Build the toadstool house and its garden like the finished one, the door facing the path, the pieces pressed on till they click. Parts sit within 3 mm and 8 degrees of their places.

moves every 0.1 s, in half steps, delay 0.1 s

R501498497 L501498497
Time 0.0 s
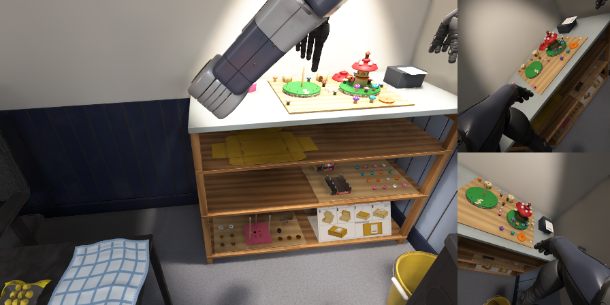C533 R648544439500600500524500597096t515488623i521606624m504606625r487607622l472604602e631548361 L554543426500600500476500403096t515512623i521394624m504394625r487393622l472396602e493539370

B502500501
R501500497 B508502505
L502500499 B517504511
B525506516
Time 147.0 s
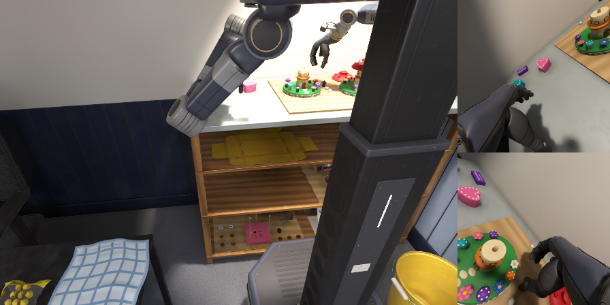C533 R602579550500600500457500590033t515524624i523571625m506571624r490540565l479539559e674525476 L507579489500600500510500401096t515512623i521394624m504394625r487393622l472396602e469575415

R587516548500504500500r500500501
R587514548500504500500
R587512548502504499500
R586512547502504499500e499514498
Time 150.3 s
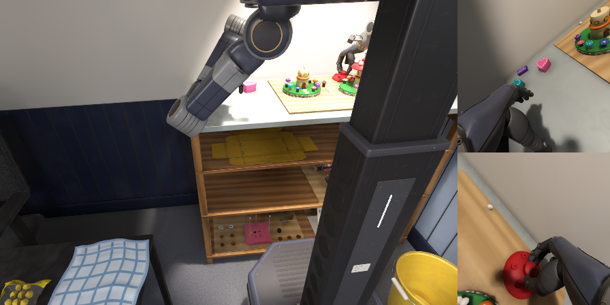C533 R641595573501600500463500593028t515525624i524567626m506567625r490540566l479539560e674538474 L507579489500600500510500401096t515512623i521394624m504394625r487393622l472396602e469575415

Rt501511497i499496498m500497498r500500498l500500498
Rt501519495i499493498m500493497r500500497l501500497
Rt502520494i499491497m499492497
R499496496i499490498m499491497r500500497l501501497
R499486496m499490497r500500497
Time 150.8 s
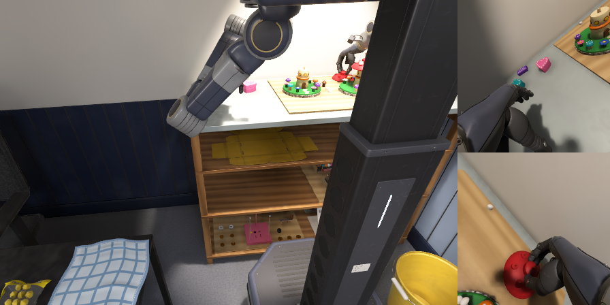C533 R641595573501600500463500593025t515527624i524567625m506567625r490540564l479539557e674538474 L507579489500600500510500401096t515512623i521394624m504394625r487393622l472396602e469575415

R498470497l500500498
R485448491500496500500i498490497r500500497l500500498e505468504
R471430481500492500500
R453428469500490500500t501518495r500501497l500501498
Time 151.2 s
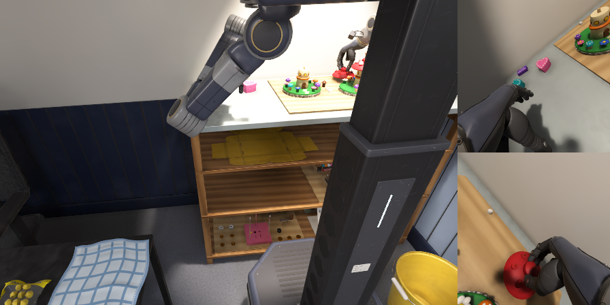C533 R640589572500600500462500592025t515527624i524566625m506567625r490540561l479540555e675534474 L507579489500600500510500401096t515512623i521394624m504394625r487393622l472396602e469575415

R435436459500486500500
R424444454500482500500r500501498l500501498e501472504
R422452453500482500500e497472507
R421456452498482501500r500501498l500501498e496476505
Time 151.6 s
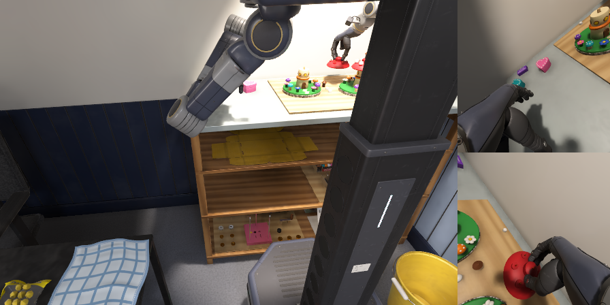C533 R626575564501600501452500588025t515527624i523566625m506566625r490541558l479541553e677527473 L507579489500600500510500401096t515512623i521394624m504394625r487393622l472396602e469575415

R418460448498480501500e489480512
R416464448500480500500e487482513
R414470449500480500500r499502499e482484516
R414476449500480500500e477490520
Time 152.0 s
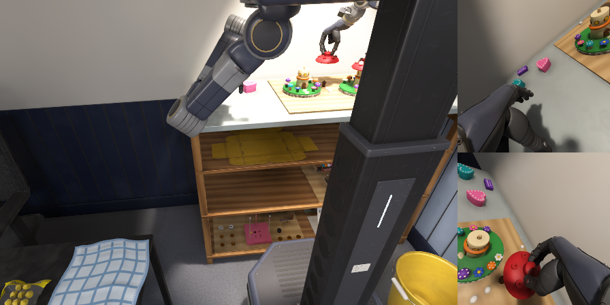C533 R608566553501600501440500580025t515527624i523566625m506566625r490542556l478542551e676522475 L507579489500600500510500401096t515512623i521394624m504394625r487393622l472396602e469575415

R413484447500480500500e474494522
R418496448498480501500e474498519
R427502454498482501500e476496518
R449506469500488500500
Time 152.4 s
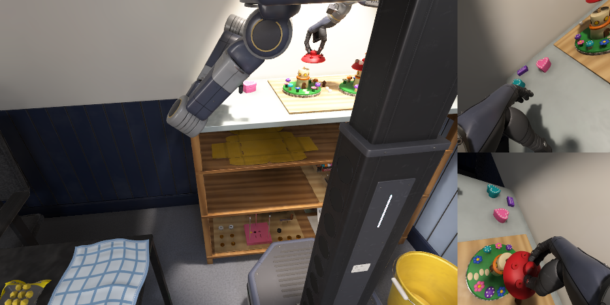C533 R589563542501600500428500569025t515527624i523566625m506566625r490543556l478542551e671520479 L507579489500600500510500401096t515512623i521394624m504394625r487393622l472396602e469575415

R471508481501492502500
R488506489
hold
hold
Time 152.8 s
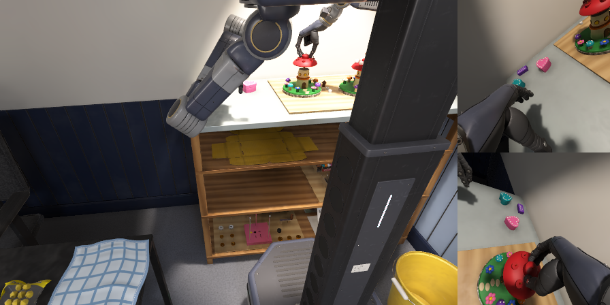C533 R581565537500600500423500564025t515527624i523566625m506566625r490543556l478542551e668520481 L507579489500600500510500401096t515512623i521394624m504394625r487393622l472396602e469575415

hold
R502504499
R500512500
R500514500500498500500
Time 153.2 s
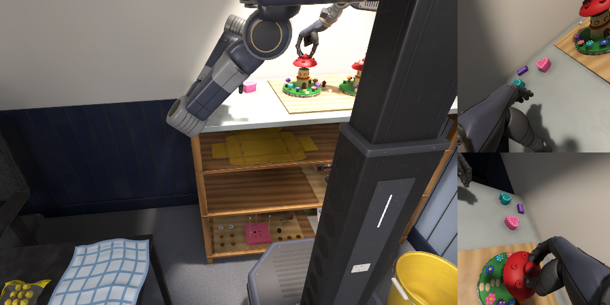C533 R581566537500600500423500564025t515527624i523566625m506566625r490543556l478542551e668521481 L507579489500600500510500401096t515512623i521394624m504394625r487393622l472396602e469575415

R502514499
R501512497500500500500
R501508497
R501504497
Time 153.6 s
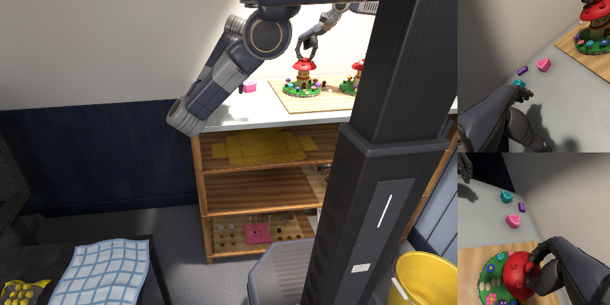C533 R581569538500600500423500564025t515527624i523566625m506566625r490543556l478542551e668523481 L507579489500600500510500401096t515512623i521394624m504394625r487393622l472396602e469575415

hold
Rt500519495
hold
Rt501523493i499488497m500490496
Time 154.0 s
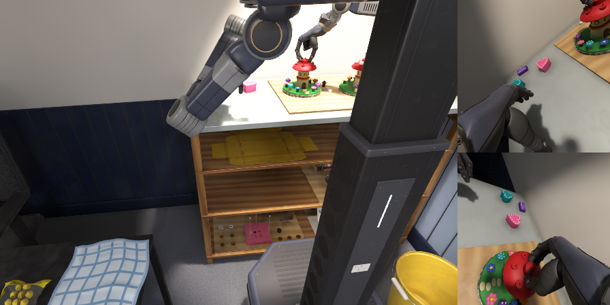C533 R581570538500600500423500564025t515527624i523566625m506566625r490543556l478542551e668523481 L507579489500600500510500401096t515512623i521394624m504394625r487393622l472396602e469575415

R501502497t503532488i498484495m500485494
R501508497t503533486i498483494m500484493
R502512499t503534486i498482494m500483493
R502518499t504534486
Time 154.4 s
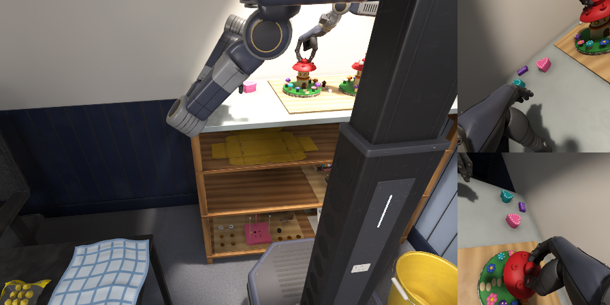C533 R581570538500600501423500564023t514527624i524565625m506566625r490543556l478542551e668524481 L507579489500600500510500401096t515512623i521394624m504394625r487393622l472396602e469575415

R502522499
R502526499
R502530499
R502532499
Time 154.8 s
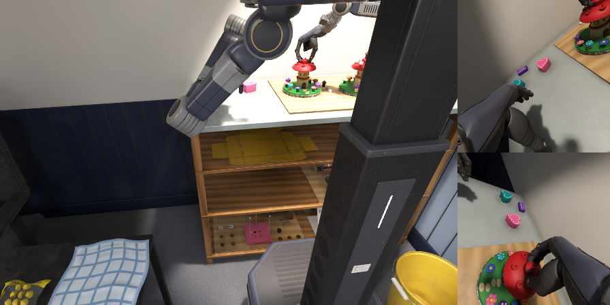C533 R581571538499600501423499564023t515527624i525565625m506566625r490543556l478542551e668525481 L507579488500600500510500401096t515512623i521394624m504394625r487393622l472396602e469575415

R502532499
hold
hold
R502516499t502518495i498491497m499491497e498498501
R502502499t500501500i500500501m500499500e498492501
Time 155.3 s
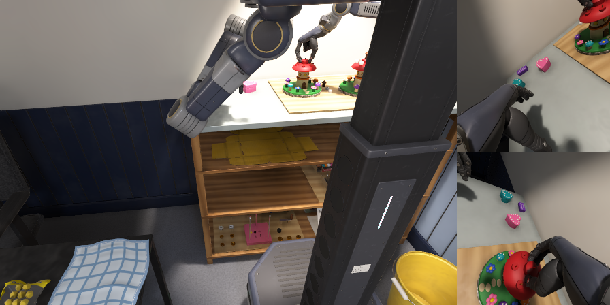C533 R581571538499600501423498564023t514527624i525564625m506566624r490543556l478542551e668525481 L507579488500600500510500401096t515512623i521394624m504394625r487393622l472396602e469575415

R502500499t500498500i500501500m500501500e498496501
R501498497t500501500e500500500
R502486496t500500499i500502500m500502500e501490502
R502472496t500499500i500503500m500503500e499484503
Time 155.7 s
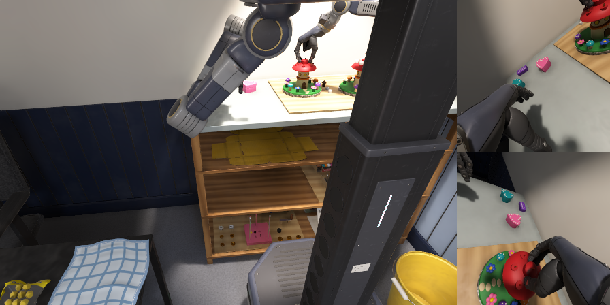C533 R580570538500600500423500564028t515524624i525566625m506567625r490543556l478542551e668523481 L507579489500600500510500401096t515512623i521394624m504394625r487393622l472396602e469574415

R501464497t500489500i500513500m500512500r500498504l500499503
R501466497t500485501i499518500m500516501
R501482497i499515500r500498507l501498506
Ri499507500r500500504l500499504
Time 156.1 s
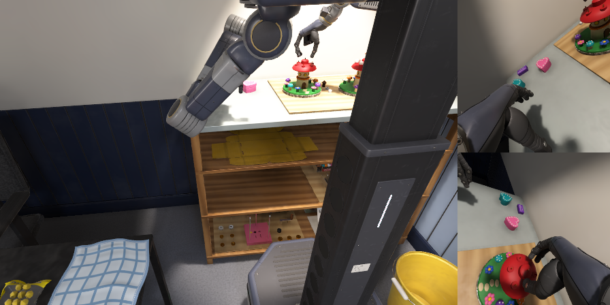C533 R581564538500600500423500564046t515516624i525577626m506577625r490542558l478541553e668520481 L507579489500600500510500401096t515512623i521394624m504394625r487393622l472396602e469575415

Rr500500504l500500503
Rr500500502l500500502
R501498497r500500502
Rr500500502
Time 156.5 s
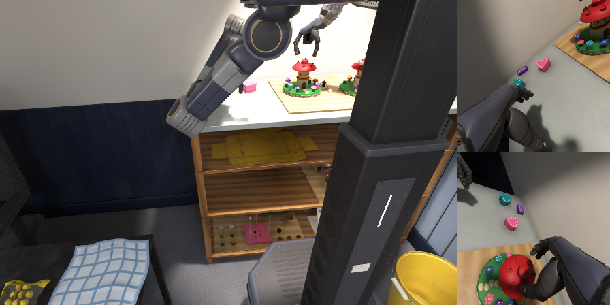C533 R581563538500600500423500564060t515509625i524584626m506584626r490541564l478540558e668520481 L507579489500600500510500401096t515512623i521394624m504394625r487393622l472396602e469575415

Ri499501500
Rt500495501i498507501m499489496
Rt500488500i495514500m499470480l501500501
Rt500482499i493518499m499463462r500499501
Rt500484498i493514497m500472458
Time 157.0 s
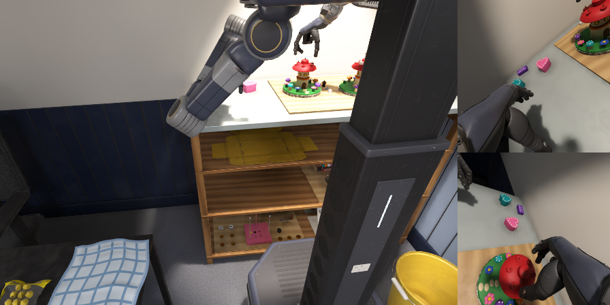C533 R581563538500600500423500564062t515501625i521594626m506563614r490541565l478540559e668520481 L507579489500600500510500401096t515512623i521394624m504394625r487393622l472396602e469575415

Ri496508498m500490471
Rm501497488
Rm501499494
Rm501499496
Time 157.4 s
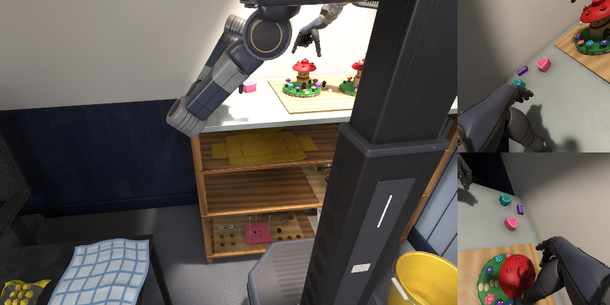C533 R581563538500600500423500564072t515489623i515606624m506544578r490540566l479540559e668520481 L507579489500600500510500401096t515512623i521394624m504394625r487393622l472396602e469575415

R502496499t500507501i499492502
R502490499t500511501i499489501
R508488505t500513501i500488501
R520496513t500511498i500488495
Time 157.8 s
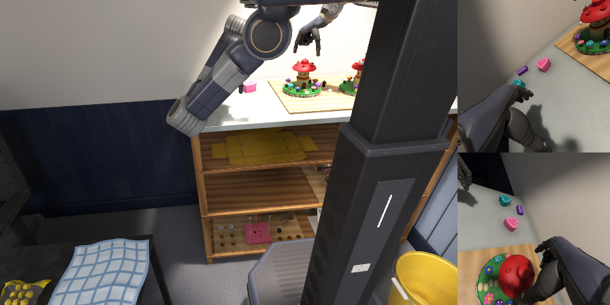C533 R581562538500600500423500564058t515497624i515596625m506544574r490540566l479540559e668519481 L507579489500600500510500401096t515512623i521394624m504394625r487393622l472396602e469575415

R535506525t500511491i500488488
R553518537500502500500t501513483i501487483e512516492
R566524546t501510485i502490487e513518491
R571528547500502500500t501511489i502490493e514522488
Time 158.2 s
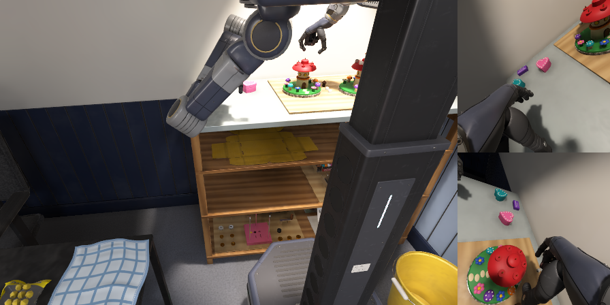C533 R590564545500600500424500564034t516513613i516579611m506544574r490540566l479540559e670521480 L507579489500600500510500401096t515512623i521394624m504394625r487393622l472396602e469575415

R574532544t501511496i501490498
R575532542500502500500t501510499i500495500
R576532536t500503500i500495500
R580532531500502500500
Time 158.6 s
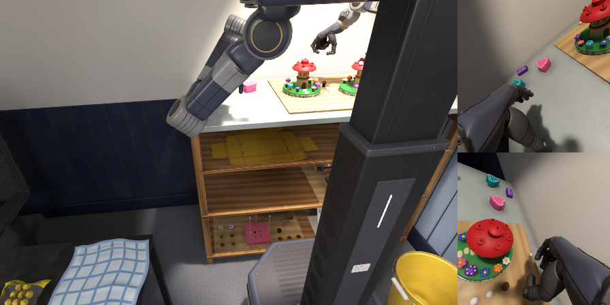C533 R607572555500600500424500565017t517524607i517570608m506544574r490540566l479540559e672527477 L507579489500600500510500401096t515512623i521394624m504394625r487393622l472396602e469575415

R582532527e510516489
R582532520502502499500t500502500
R585530514502504499500i500499500
R587530505t501503500
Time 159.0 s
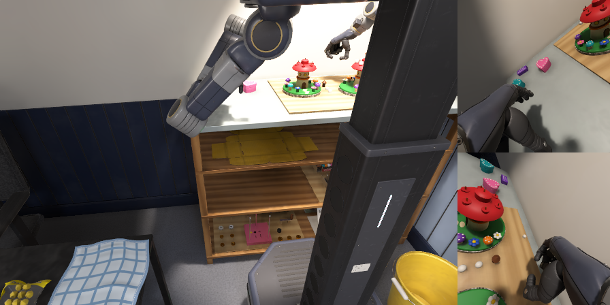C533 R625579561500600500425500567016t517525607i517567608m506543574r490540566l479540559e675532475 L507579489500600500510500401096t515512623i521394624m504394625r487393622l472396602e469575415

R587530498500502500500t500501499i500497499
R586528492500502500500t500506497i501492497m500500497r500500497l500500499e517510479
R588526485t500502499i500498499m500500499r500500499l500499500
R588524481502502499500t500500501i499502501m500500501r500500501
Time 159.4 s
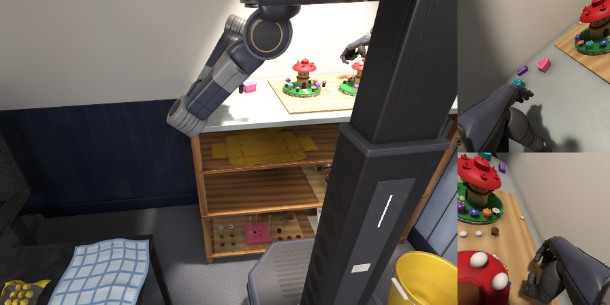C533 R645586561500600500426500568009t517529605i518562606m507543573r490540565l479540559e679536470 L507579489500600500510500401096t515512623i521394624m504394625r487393622l472396602e469575415

R586524477500502500500i499505502r500500502l500500501
R585526473499502498500t500498501r500500501
R578528473e513510480
R569530474500502500500e511508483
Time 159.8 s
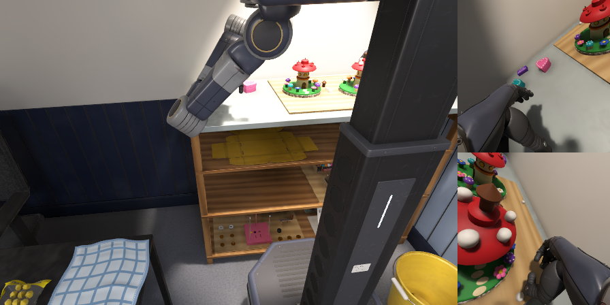C533 R664592556500600500427500569013t517528607i517566608m506543575r490540566l478539559e683540464 L507579489500600500510500401096t515512623i521394624m504394625r487393622l472396602e469575415

R549528480
R526524488
R510514493
R502504496
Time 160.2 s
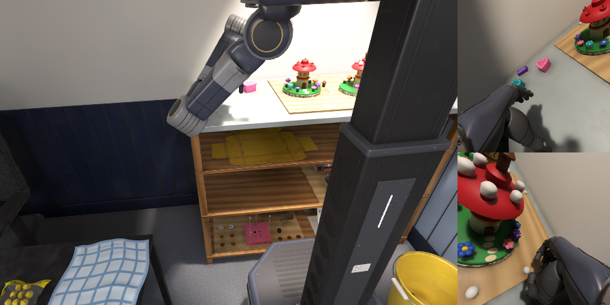C533 R674598552500600500428500569013t517527606i517567608m506543575r490540566l478539559e684543461 L507579489500600500510500401096t515512623i521394624m504394625r487393622l472396602e469575415

hold
hold
R499506498
R499514498
R497522499
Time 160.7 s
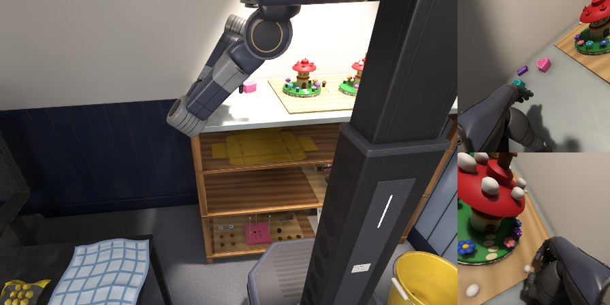C533 R674599552500600500428500569013t517527606i517567608m506543575r490540566l478539559e684543461 L507579489500600500510500401096t515512623i521394624m504394625r487393622l472396602e469575415

R497528499502500499500
R498522497
R498514497
R499506498
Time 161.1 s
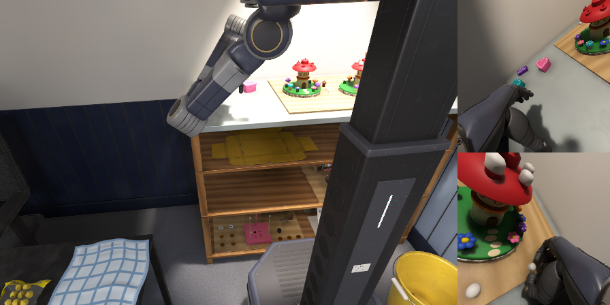C533 R674605552500600500428500569013t517527606i517567608m506543575r490540566l478539559e683546461 L507579489500600500510500401096t515512623i521394624m504394625r487393622l472396602e469575415

hold
hold
Rt501504500i501496500
Rt501505500i501495500
hold
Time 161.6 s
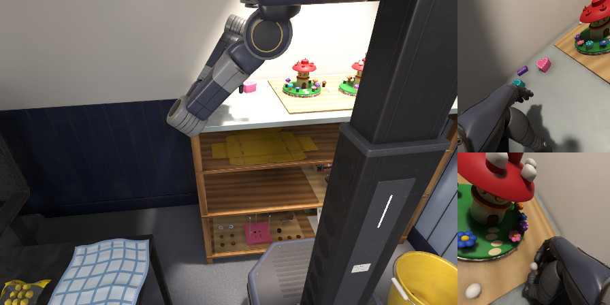C533 R674606552500600500428500569012t517528606i517566608m506543575r490540566l478539559e683547461 L507579489500600500510500401096t515512623i521394624m504394625r487393622l472396602e469575415

Ri500495500
Ri500495500
Rt499501500i500495500
Rt499499499i500499499m500500499
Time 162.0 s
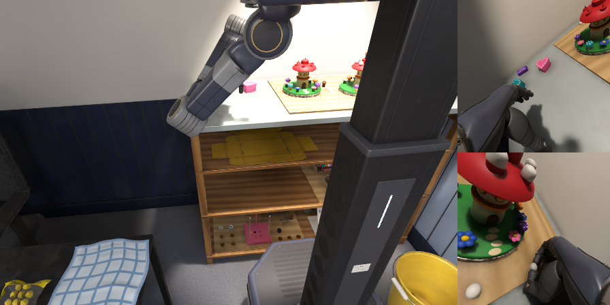C533 R674606552500600500428500569005t518532607i518560608m507543575r490540566l478539559e683547461 L507579489500600500510500401096t515512623i521394624m504394625r487393622l472396602e469575415

Rt500502498i500498498m500500497r500500497l501500498
hold
R499486498t501505499i501496499m500500497r500500497l501500497
R494470499t501503499m500500497r500500497
